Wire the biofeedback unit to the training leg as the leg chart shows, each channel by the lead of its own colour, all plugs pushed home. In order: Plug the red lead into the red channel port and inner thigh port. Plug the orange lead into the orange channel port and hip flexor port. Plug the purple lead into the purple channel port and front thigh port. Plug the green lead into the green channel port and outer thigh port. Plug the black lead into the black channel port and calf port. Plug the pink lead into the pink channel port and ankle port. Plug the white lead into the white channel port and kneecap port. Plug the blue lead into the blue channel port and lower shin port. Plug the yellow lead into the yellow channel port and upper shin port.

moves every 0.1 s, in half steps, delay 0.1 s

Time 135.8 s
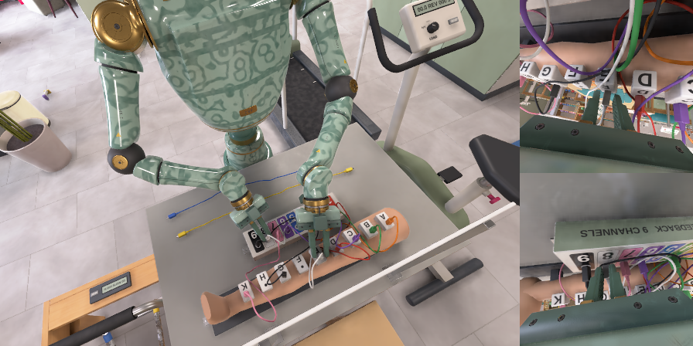C557 R489690312545569443578501563011e398626350 L528673294505564423600500507023e551624402

R498500501
hold
R500502503
hold
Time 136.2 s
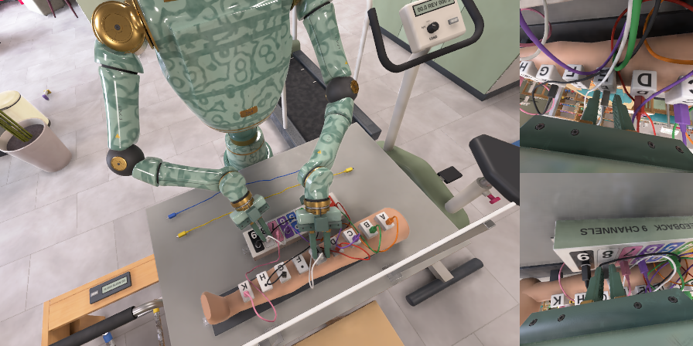C557 R490690312545570445578500563011e398626349 L528673293505564423600500507023e551624402

R500504503
R500514503
R500526503e510502500
R500530503
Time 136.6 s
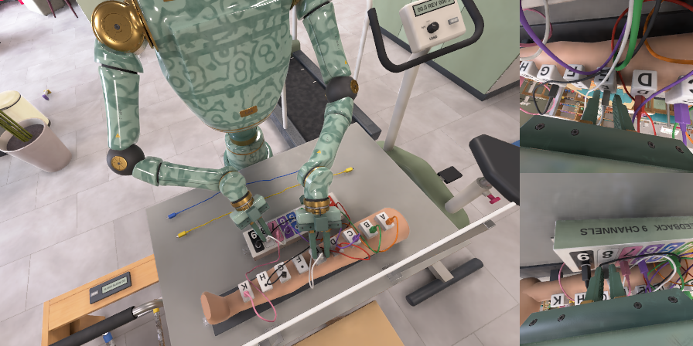C557 R490690312545570444578501563011e398626350 L528673294505564423600500507023e551623402

R500528503
R498516501
R497506502
R497502502
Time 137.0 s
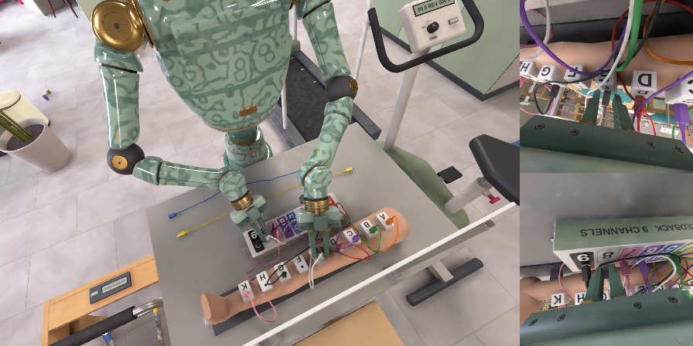C557 R490690312545570444578500563011e398625349 L528674293505564423600500507023e551624402

hold
hold
hold
hold
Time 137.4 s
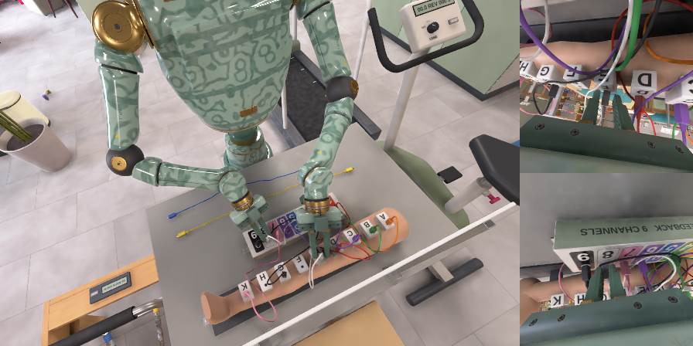C557 R490690312545570445578500563011e398625349 L528673293505564423600500507023e551624402

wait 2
R498490501
R498478501
R500464500
R500450500
